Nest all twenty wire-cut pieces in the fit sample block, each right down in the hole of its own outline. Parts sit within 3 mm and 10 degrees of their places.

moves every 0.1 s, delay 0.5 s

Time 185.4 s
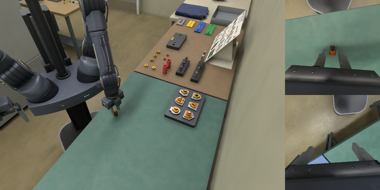C547 R372645343500600500583500555110e324556397 L462693400500600500564500576031e451563431

L505471503500501500500
L520460506500503500500e501484537
L538457510500505500500
L554470514500507500500
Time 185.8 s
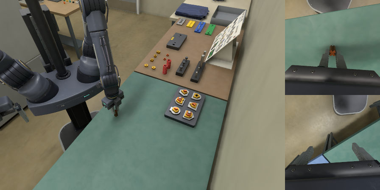C547 R372645343500600500583500555110e324556397 L462693400500600500564500577018e451563431

L565487518500508500500
L568497518501509500500
L567499518501509499500
L567499518500509499500
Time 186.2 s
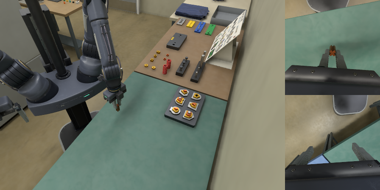C547 R372645343500600500583500555110e324556397 L467680402500600500567500575018e450558442

L567500518499509499500
L568500518500509499500
L566499517500509499500
L567499517500509499500
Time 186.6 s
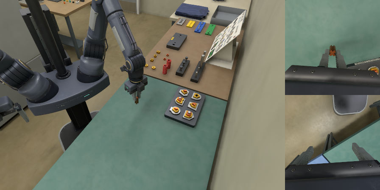C547 R372645343500600500583500555110e324556397 L495674409499600500575500566018e460558451

L567500517500509499500
L567500518500510500500
L566500517499509500500
L565502517499509499500
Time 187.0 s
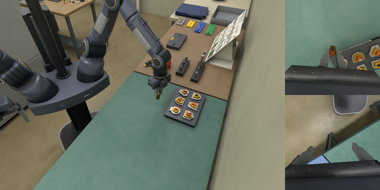C547 R372645343500600500583500555110e324556397 L524674416500600500583500555018e473565450

L560506515500508499500
L547511512500506499500
L532515508500504499500
L516512504
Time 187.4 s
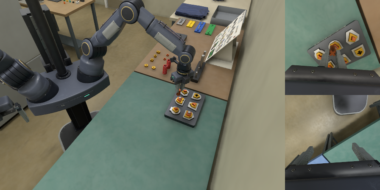C547 R373645343500600500583500555110e324556397 L553675423499600501591501543018e487576449

L505506501500501499500
L500501500
hold
hold
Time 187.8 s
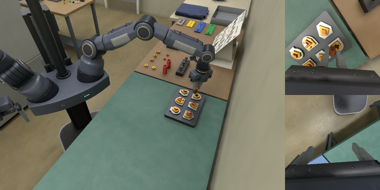C547 R373645343500600500583500555110e324556397 L577679430499600500594501533018e503596449

hold
hold
hold
L498498500
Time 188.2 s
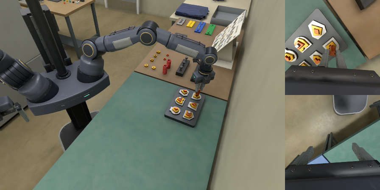C547 R373645343500600500583500555110e324556397 L580682430500600500595500531018e506603449

L497498500
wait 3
L499500500
L499501500
L499503500
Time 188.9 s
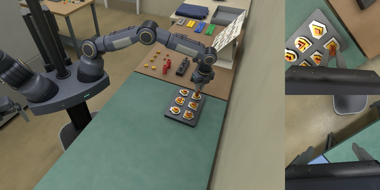C547 R373645343500600500583500555110e324556397 L579681430500600500595500531018e506603449

L499503499
L499503499
L499503500
hold
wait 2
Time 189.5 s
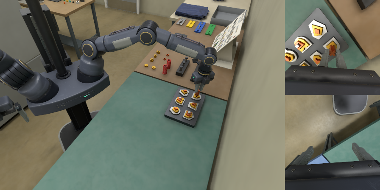C547 R373645343500600500583500555110e324556397 L579682430500600500595500531018e506603449

L499504501
L499510500
L499513500500499500500
L499512500
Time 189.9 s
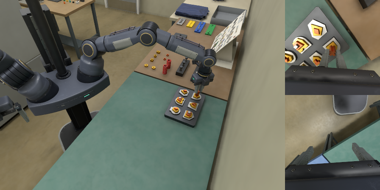C547 R373645343500600500583500555110e324556397 L579684429500600500595500531018e506604449

L499509501
L499505500500500499510
L498502500500500500508
hold
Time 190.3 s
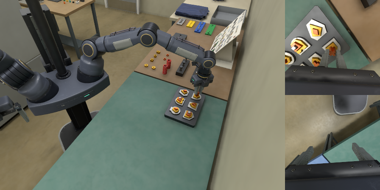C547 R373645343500600500583500555110e324556397 L579687429500600500595500531018e507605448

hold
hold
hold
L499497501
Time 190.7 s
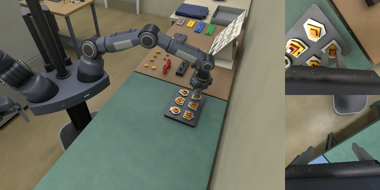C547 R373645343500600500583500555110e324556397 L579691429500600500595500532018e507607448

L498487501
L495474503
L483459511
L468451520e471442512
L455453529
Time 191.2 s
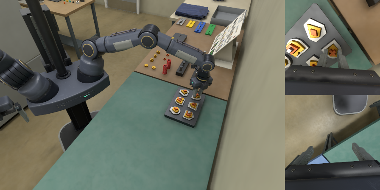C547 R373645343500600500583500555110e324556397 L579691429500600500595500532026e507607448

L448464533
L449481532500500500500
L455493528
L468499519
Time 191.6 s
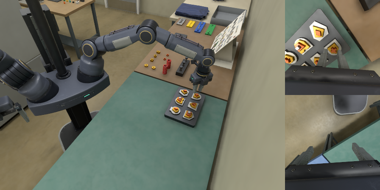C547 R373645343500600500583500555110e324556397 L576682431500600500595500532026e504598450

L483500511
L493500505
hold
hold
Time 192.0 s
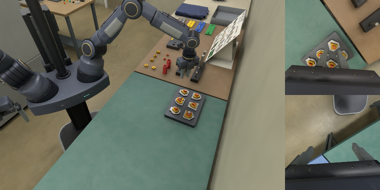C547 R372645343500600500583500555110e324556397 L556667444501600500595499532026e487573460

hold
hold
hold
L500500501
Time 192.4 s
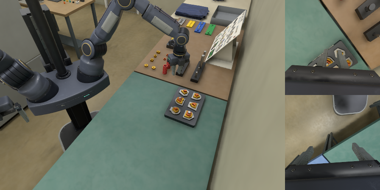C547 R373645343500600500583500555110e324556397 L547667449500600500595500532026e481568465

hold
hold
L499499500
hold
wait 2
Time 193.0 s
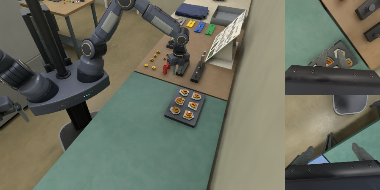C547 R373645343500600500583500555110e324556397 L548667450500600500595500532026e482568464

hold
hold
hold
hold
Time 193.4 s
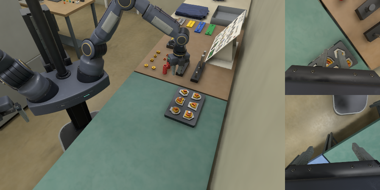C547 R373645343500600500583500555110e324556397 L548667450500600500595500532026e482568464

hold
hold
hold
hold
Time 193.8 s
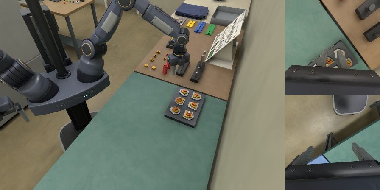C547 R373645343500600500583500555110e324556397 L548667450500600500595500532026e482568464

done
